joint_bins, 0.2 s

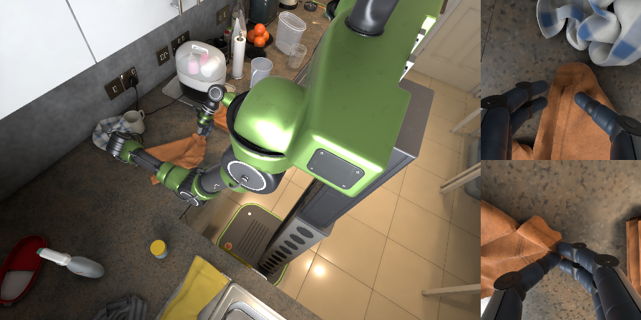R joints -7 1 101 39 -88 103, 493 -104 952, 9 1 -100, -9 -100 -1, 0, tips 0 -8 145, 12 3 146, -12 3 146. L joints 3 22 72 40 -77 98, 651 182 944, 14 0 -99, 30 -95 4, 32, tips 0 25 145, 12 -24 146, -12 -23 147. Torso joints 774. Base. Camera 3 482 1903, 23 -49 -84, -84 -54 9

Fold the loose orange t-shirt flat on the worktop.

128 128 128 128 128 128 0 128 128 128 128 128 128 128 128 128 128 128 128 128 128 128 85 128 126 128 128 129 128 128 130 128 128 128 128 128
